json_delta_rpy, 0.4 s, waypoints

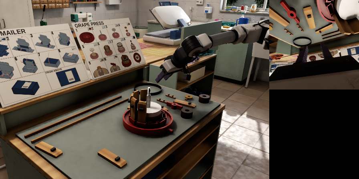R 763 8 1048, 63 -9 -77, 14 99 -1, 44. Base. Camera 181 881 1412, 60 -71 -37, -76 -65 2

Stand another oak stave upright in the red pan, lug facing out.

{"arm": {"position": {"x": 4.3, "y": -0.3, "z": -114.9}, "rotation": {"roll": 0.0, "pitch": -0.1, "yaw": 0.1}}, "base": {"forward": -0.2, "left": -0.2, "turn_left": 0.0}}
